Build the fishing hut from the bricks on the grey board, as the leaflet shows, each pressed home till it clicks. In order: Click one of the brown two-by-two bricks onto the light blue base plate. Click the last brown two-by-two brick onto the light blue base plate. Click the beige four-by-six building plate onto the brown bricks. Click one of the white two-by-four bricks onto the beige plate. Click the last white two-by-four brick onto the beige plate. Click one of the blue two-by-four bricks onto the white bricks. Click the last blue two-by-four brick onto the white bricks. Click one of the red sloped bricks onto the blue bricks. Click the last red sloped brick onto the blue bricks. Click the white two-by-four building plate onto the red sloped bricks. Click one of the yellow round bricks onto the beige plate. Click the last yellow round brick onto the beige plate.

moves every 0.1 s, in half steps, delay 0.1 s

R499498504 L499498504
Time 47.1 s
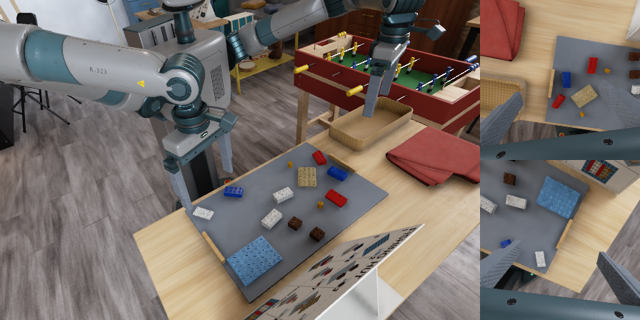C541 R470617359500600500438500422128e387531368 L586608419500600500438500422128e577554503

B500499495
B500498481
B499496463
B499494448
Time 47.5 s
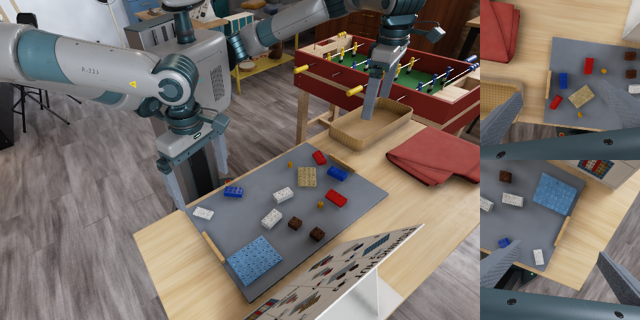C541 R465617358500600500435500424128e384531369 L583608414500600500435500424128e577554499

B498492439
B498492436
R499498502 B498493440
B499495450
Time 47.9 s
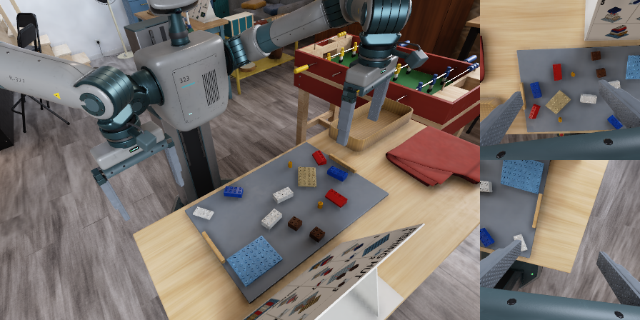C541 R435617353500600500422500437128e359531378 L561608387500600500422500437128e571554474

B500496465
B500498483
hold
hold
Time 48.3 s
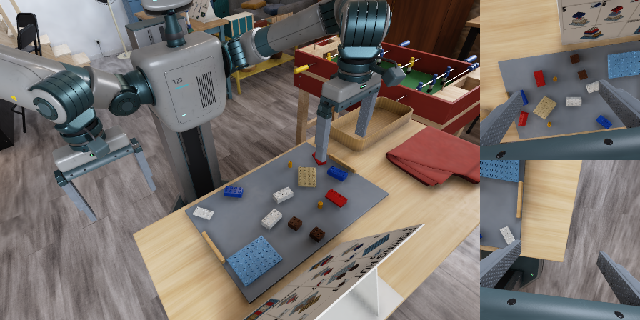C541 R421617352500600500417501444128e345531386 L550608376500600501417501444128e566554458

hold
hold
L497498501
hold
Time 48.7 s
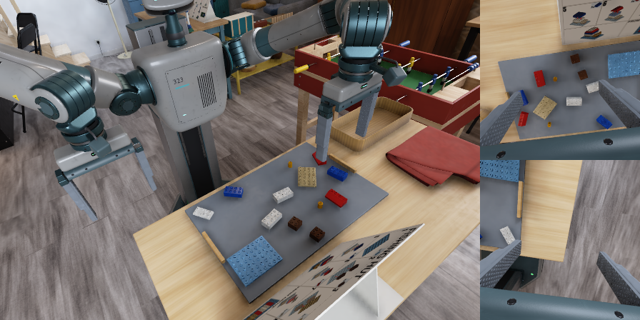C541 R421617352500600500417500444128e345531386 L550608376500600500417500444128e566554459

hold
hold
R495484494509494490500 L486506510489500496500
R492472485520488483500 L469512518475502492500
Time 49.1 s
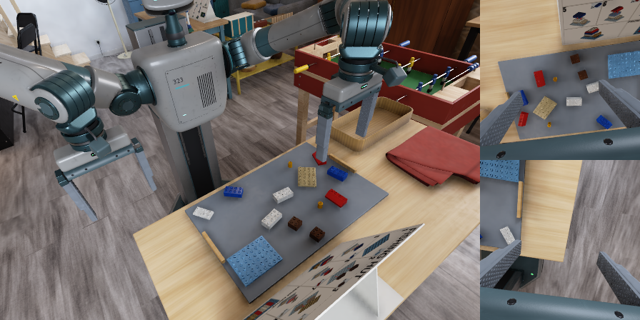C541 R421617352500600500417500444128e345531386 L550608376500600500417500444128e566554459

R488460477529484475500 L454518526466502489500
R488456477531482474500 L449518530463502491500
R488454477532482472500 L449518530463502493500
R487454475532482472500 L449520530463502493500
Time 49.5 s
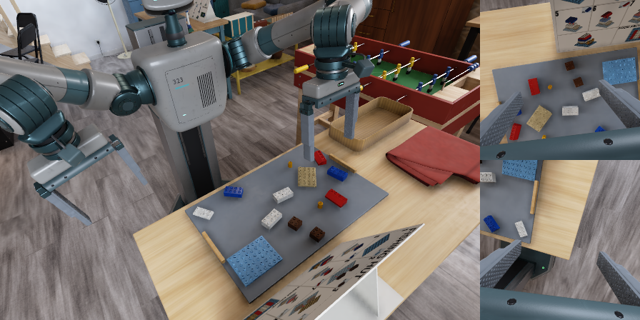C541 R419611349512598516424520438128e339539383 L543611379506598483417496445128e572553467

R487454475532482472500 L449520528463504493500
R487454475532482472500 L447518530461504490500
R487452475530482471500 L447516530461504490500e519496539
R487450475532482472500 L447516530463504491500
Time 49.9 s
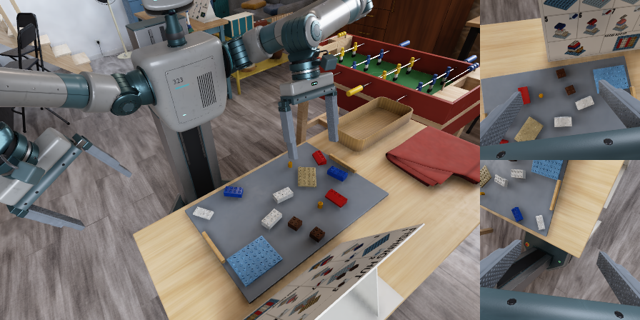C541 R417604344524590535435542437128e338546379 L535614383512592462415489448128e577553477

R485450474531482474500 L449516530463502491500
R484450476531480474500 L449518530463502491500
R485450474531480474500 L449516530463504491500
R486452477529482473500 L451514531465504491500
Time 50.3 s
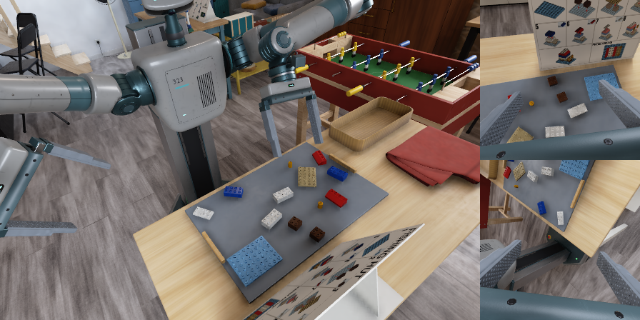C541 R415596339533578554450562440128e342550373 L526617387517581443414484452128e579552481

R490466484520488481500 L463508524475504494500
R495480494 L479504514
L491500508494500500500
hold
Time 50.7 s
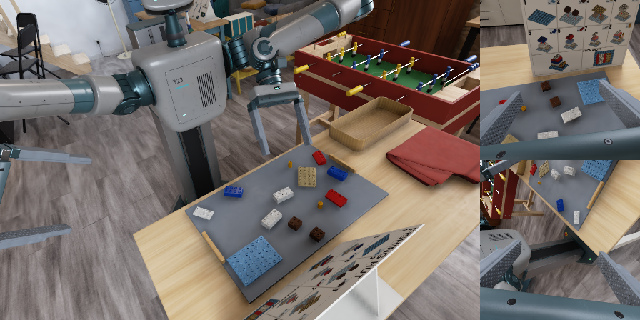C541 R413591336536568564460573445128e348553368 L521619390518572433413480456128e579554480

R501496504500500500500
hold
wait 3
R500496506 L501496504
hold
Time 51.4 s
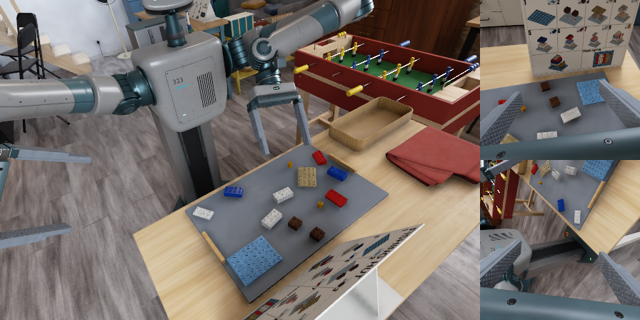C541 R413591336536567564461574445128e348553368 L521619390518571432413480455128e579554480

R500496506
L501498504
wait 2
L503544497517496507473e498514480
L505590489533492516460e495534461
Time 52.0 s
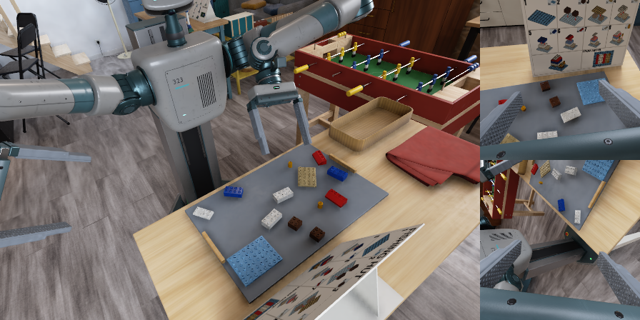C541 R413591337536568564461574445128e348553368 L521619391518571432413480455128e579554480

L508632473549486524460e489556434
L511652457559484527460e482572415
L515656446563480528500
L516656442563480526500
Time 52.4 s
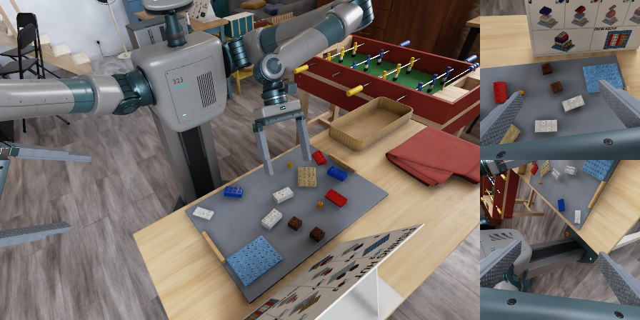C541 R413591337536568564461574445128e348553368 L522636387513586452418482446128e578561471

L514652448562480523460
L511644457559480520460
L506620473546484514485
L504592487529490509500
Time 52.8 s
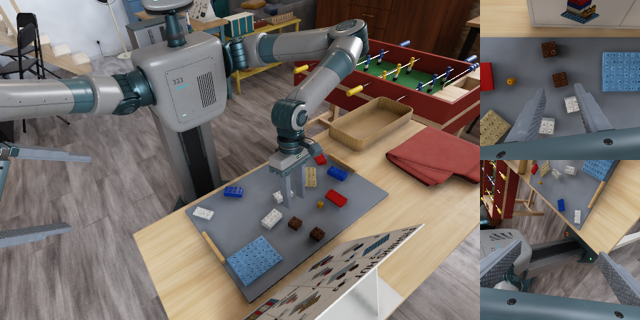C541 R413591337536568564461574445128e347553368 L525661378504599487427494432048e571576454

L503554497513494504500
L502524501504498501500
L501506503
hold
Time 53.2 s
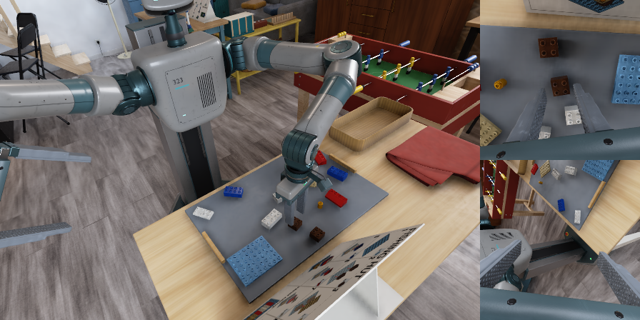C541 R413591337536568564461574445128e347553368 L525673376500600500430500428046e567585447

hold
hold
L502508501500498500500
L503518499
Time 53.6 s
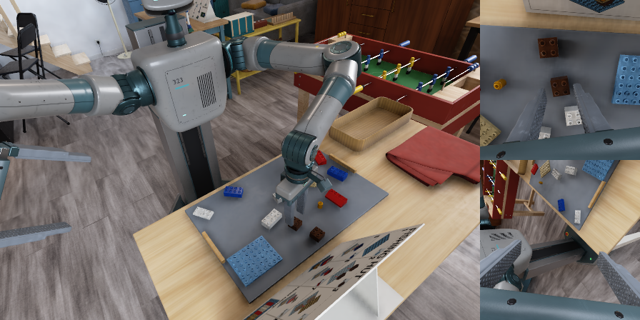C541 R413591337536567564461574445128e347553368 L525674376500600500430500428046e567586447

L503532499
L501538498500498500500e494522492
L500534500e494520492
L499522502e492508491
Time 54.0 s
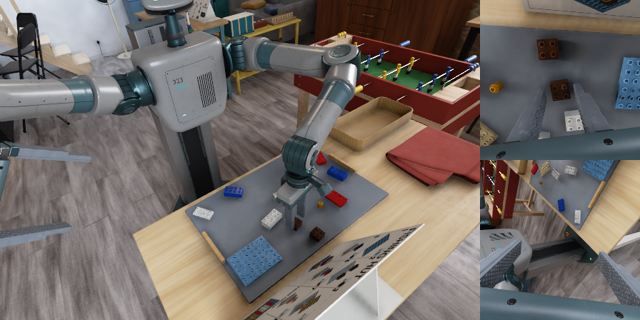C541 R413591337536568564461574445128e347553368 L525677375500600500431500428046e567588446

Le495508494
hold
hold
L501498503500500500472
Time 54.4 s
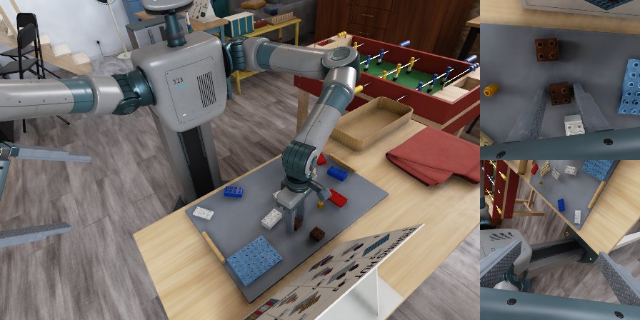C541 R413591337536567564461574445128e347553368 L525681375500600500431500427046e566589446

hold
hold
L499498502
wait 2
L496480499498502499500
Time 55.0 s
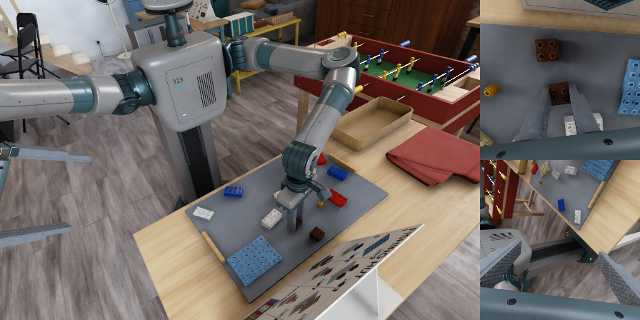C541 R413591337536567564461574445128e347553368 L525681375500600500431500427031e566589446

L488462492498504499500
L465448472500510500500
L439448452500516500500
L412460431500520500500
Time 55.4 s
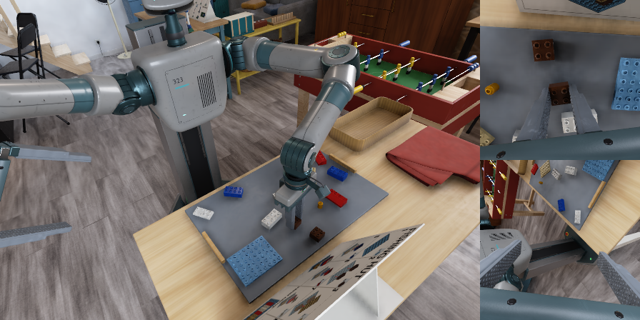C541 R413591337536568564461574445128e347553368 L523677373500600500430500429031e565587445

L398476418500524500500
L396496416500524500500
L405512422498522499500
L430524443498516499500
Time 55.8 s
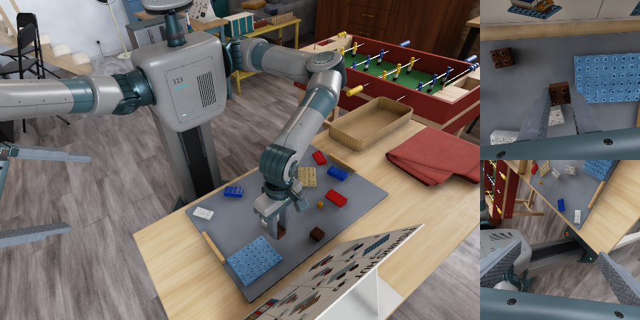C541 R413591337536567564461574445128e347553368 L509672361500600501422501438031e550588433

L454532465496510499500
L479526485497506501500
L493514496
hold
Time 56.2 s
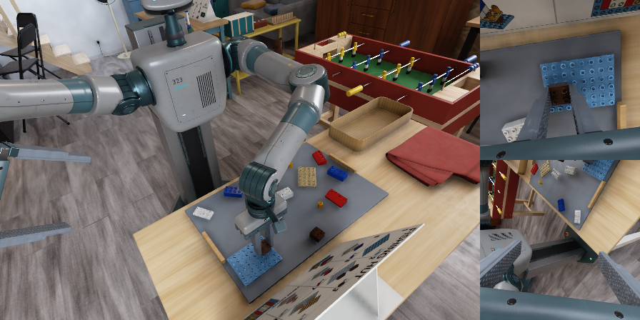C541 R413591337536567564461574445128e347553368 L499676353500600501417501444031e540592426

hold
hold
L499502502
L499504502
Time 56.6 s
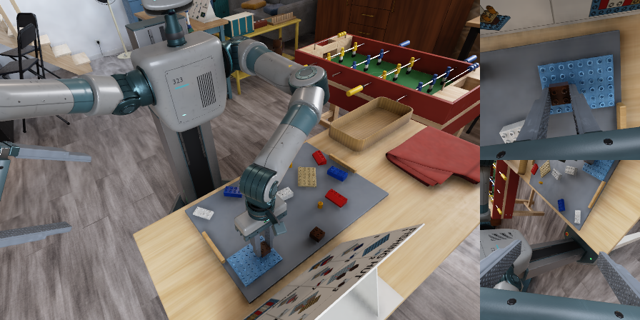C541 R413591337536568564461574445128e347553368 L499677352500600500417500445031e540593426

L499506502
L499508502
L501510504
L501514504
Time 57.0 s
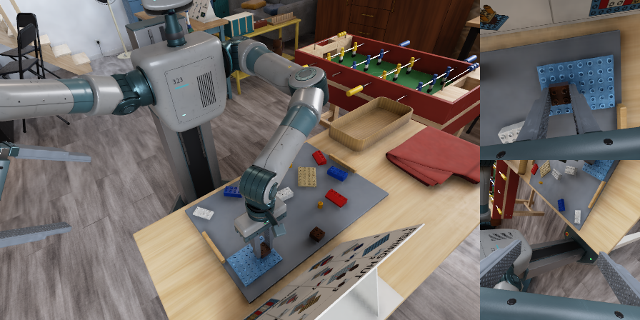C541 R413591337536567564461574445128e347553368 L499678352500600500417500445031e539594426

L501518504
L501522504
L501524504
L501522504
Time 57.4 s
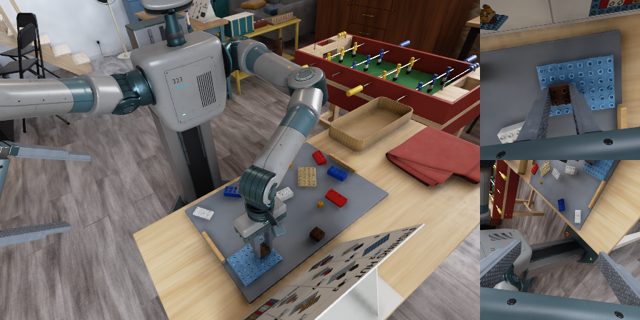C541 R413591337536568564461574445128e347553368 L499678352500600500417500445031e539594426

L501512504500500500500
L501502504
L501500504
hold
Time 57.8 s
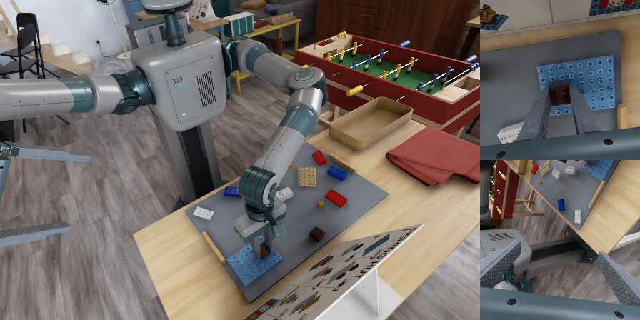C541 R413591337536568564461574445128e348553368 L499678352500600500417500445031e539594426

hold
hold
hold
hold
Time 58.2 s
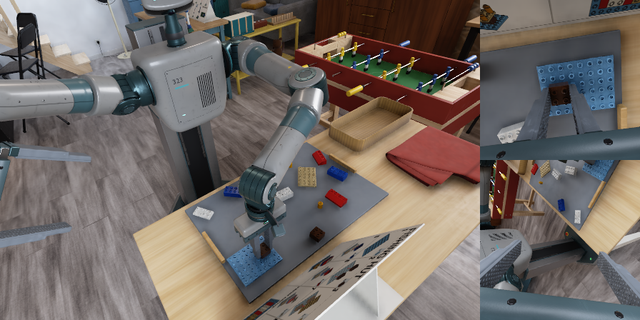C541 R413591337536568564461574445128e347553368 L499679352500600500417500445031e539594426

hold
L501506503
L501514503
L501522503
L501526503e491516495
L501524503e492510498
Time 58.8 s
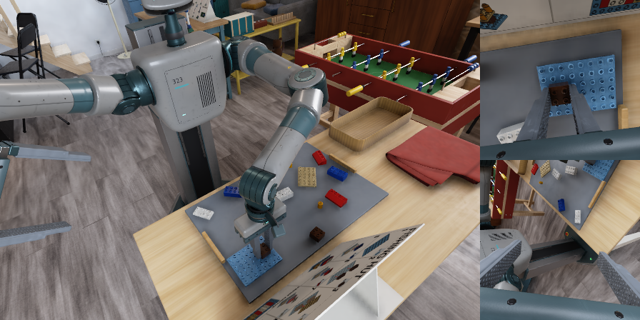C541 R413591337536568564461574445128e347553368 L499680352500600500417500444031e539594426

L501520503
L501508503
L501494503
L501492503
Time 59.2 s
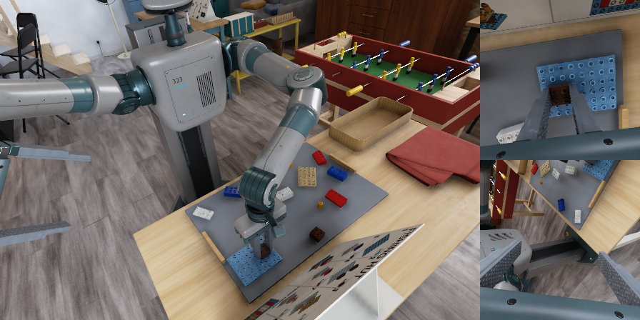C541 R413591337536568564461574445128e348553368 L499680352500600500417500445031e539594426

hold
hold
hold
hold
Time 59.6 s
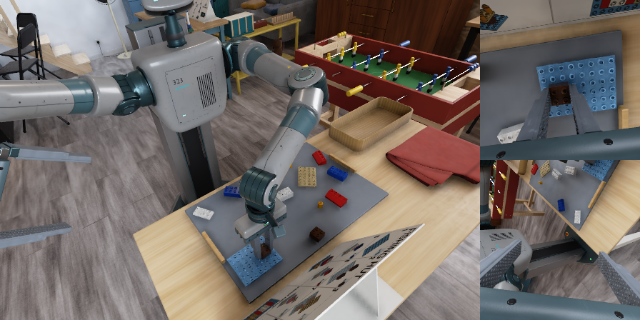C541 R413591337536567564461574445128e347553368 L499679352500600500417500445031e539593426

hold
L501500503
L499504504500500500510
hold
hold
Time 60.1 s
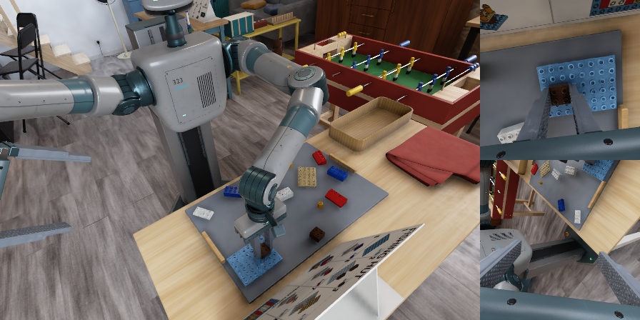C541 R413591337536567564461574445128e347553368 L499679352500600500417500445032e539593426

L501500503
L501496503
L501476503
L503450503
L515420507498498499500
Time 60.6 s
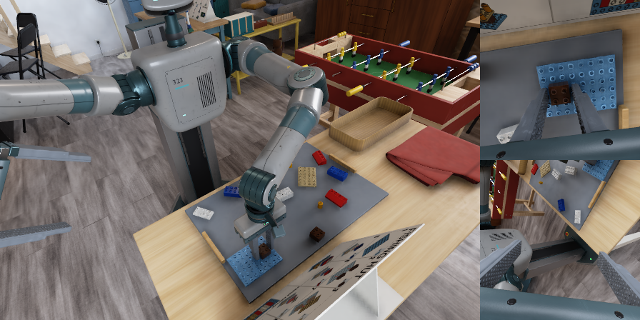C541 R413591337536567564461574445128e347553368 L499679352500600500417500445041e539593426

L536404513500494500500
L575418523500490500500
L615448533500488500503
L642480542499486502500
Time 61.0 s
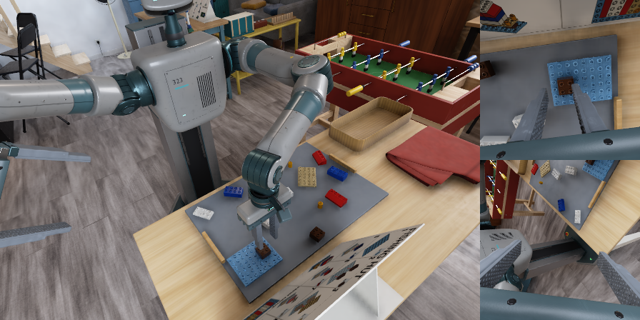C541 R413591337536567564461574445128e347553368 L504666354501600500418500442041e543585429

L652502545499486502505
L645524545500486500500
L628540540500488500500
L596548529501490498500e542526532
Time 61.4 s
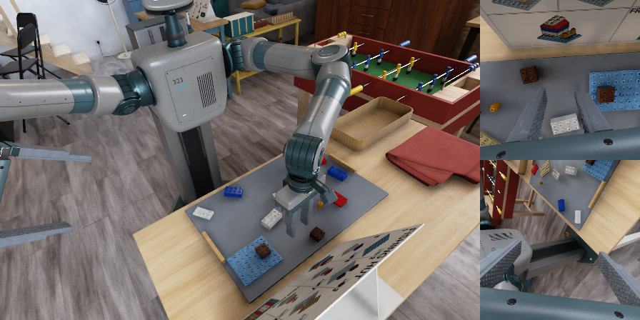C541 R413591337536568564461574445128e347553368 L527665360500600499423499436046e558584439

L561548519
L532536512
hold
hold
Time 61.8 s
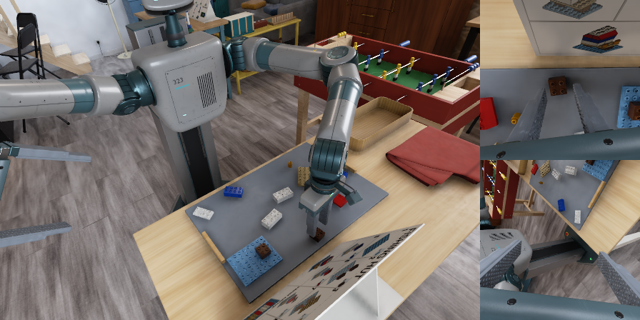C541 R413591337536567564461574445128e347553368 L539672364500600500426500433046e565588444

L503500505500500500500
L501498504
hold
L499504502
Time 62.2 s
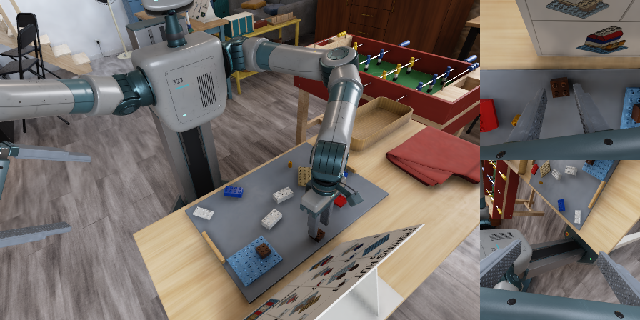C541 R413591337536567564461574445128e347553368 L540673364500600500426500433046e565589444

L499516502
L499530502
L501538503
L501534503
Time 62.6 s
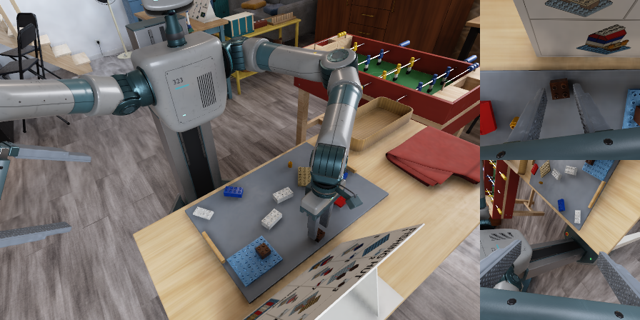C541 R413591337536567564461574445128e347553368 L540676364500600500426500433046e565590444

L499524502
L499512502
hold
hold
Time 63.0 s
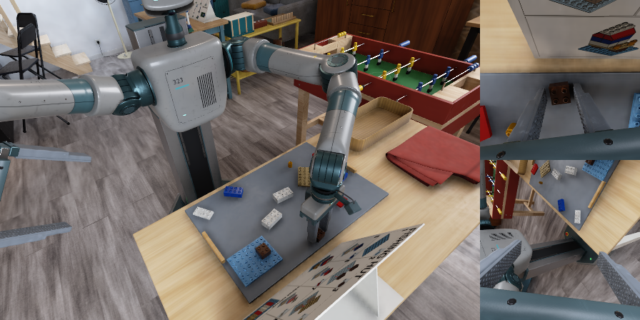C541 R413591337536568564461574445128e347553368 L540681364500600500426500433046e565593444

L499500504500500500473
hold
hold
L499498502
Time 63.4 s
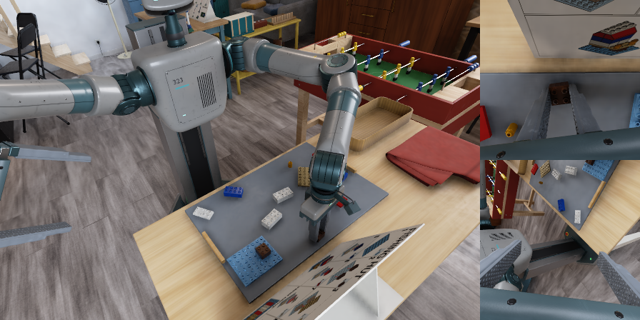C541 R413591337536567564461574445128e347553368 L540681364500600500426500433031e564593444

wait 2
L497478501500490500500
L488458498500476500500
L462440488500452500500
L434436477500430500500
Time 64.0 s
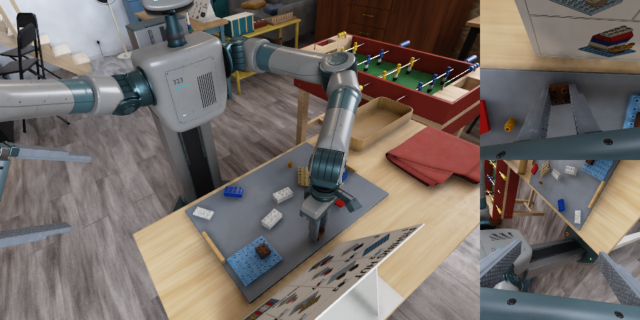C541 R413591337536567564461574445128e347553368 L539677364500600500431500428031e564592443

L399442467500416500500
L377454458500410500500
L362470451498412499500e397476433
L355484449498412499500
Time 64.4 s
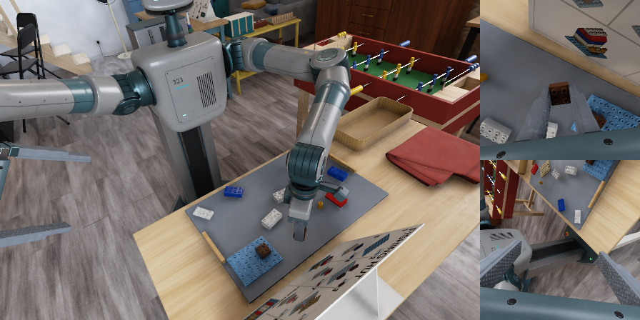C541 R413591337536568564461574445128e347553368 L523669358500600501470501405031e556586437

L353496448498412499500
L354508451497410501500
L367524455497408501500
L386536463497412501500
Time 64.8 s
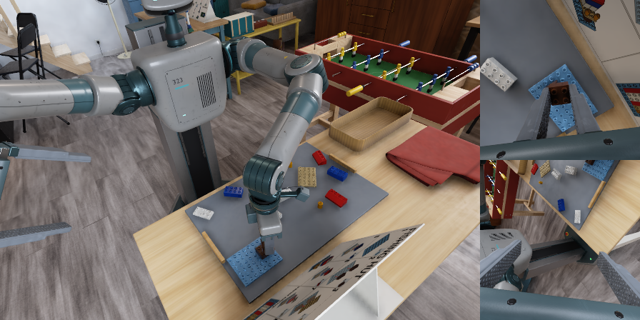C541 R413591337536568564461574445128e347553368 L499669349500600501519501402031e537584426

L418542473497430501500
L450544485498454499500
L477532493
hold
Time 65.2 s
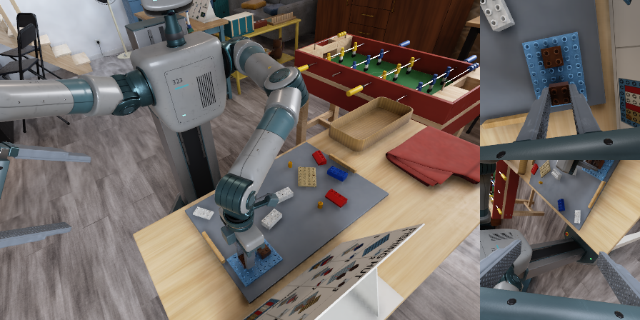C541 R413591337536567564461574445128e347553368 L486676344500600501554500416031e523589420

L497504501
hold
hold
hold
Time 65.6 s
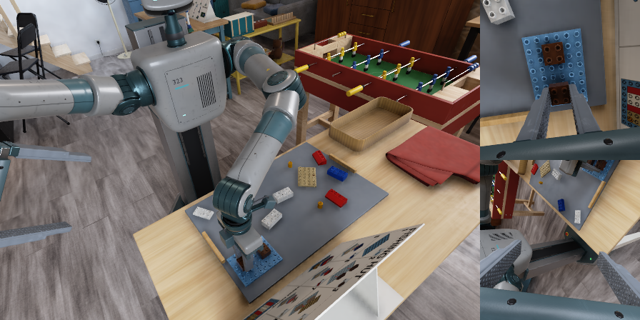C541 R413591337536568564461574445128e347553368 L486677343500600500555500417031e521591419

L501502504500498500500
L501504504
L501506504
L501508503
L501512503
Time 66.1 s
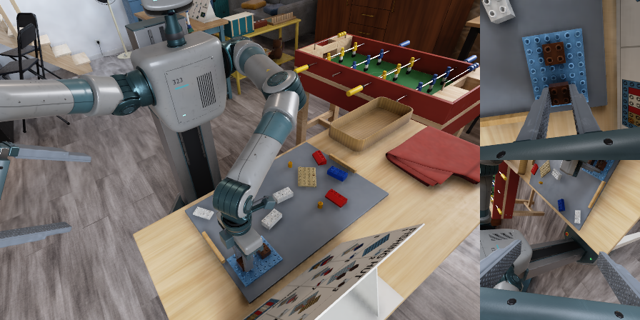C541 R413591337536567564461574445128e347553368 L485678344500600500556500417031e521591419

L501516503
L501522504
L501526504
L501524504
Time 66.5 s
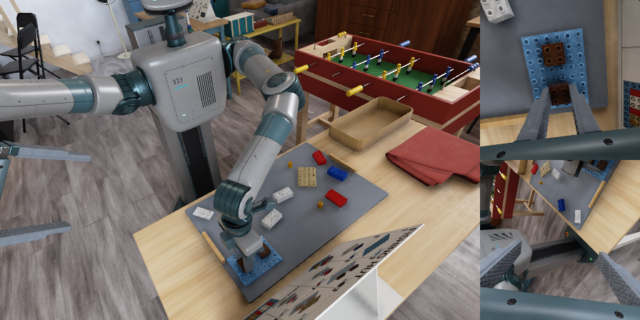C541 R413591337536568564461574445128e347553368 L486679344500600500556500417031e521593419

L501520504
L501508504
L501496504
L501492504
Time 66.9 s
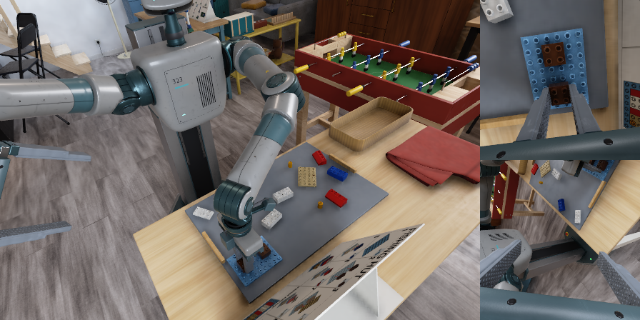C541 R413591337536568564461574445128e348553368 L486679344500600500556500417031e521593419

hold
hold
hold
hold
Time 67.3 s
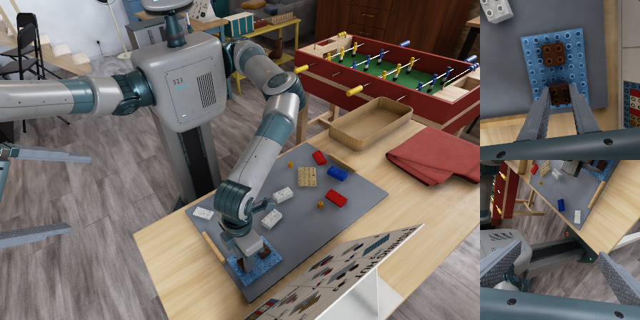C541 R413591337536567564461574445128e347553368 L486679344500600500556500417031e521592419

hold
L501500503
L499504502499498502510
hold
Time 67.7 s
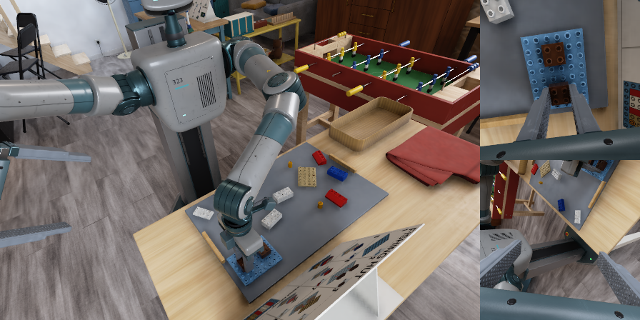C541 R413591337536567564461574445128e347553368 L486679344500600500556500417033e522592419

hold
L501500503500500500500
L501496503
L501476504
L507454511500498500500
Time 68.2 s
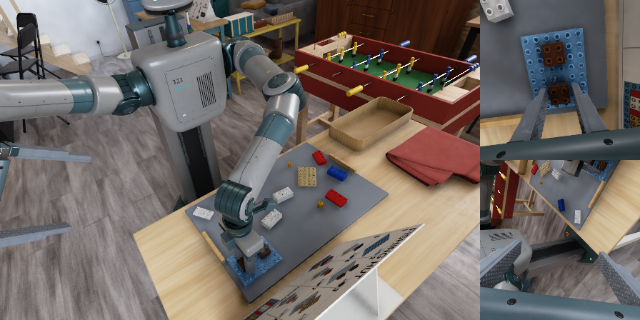C541 R413591337536567564461574445128e347553368 L486679343500600500557500418041e522593419

L530438530500484500500
L561434554500468500500
L588442580500460500500e609430553
L605454599500460500500
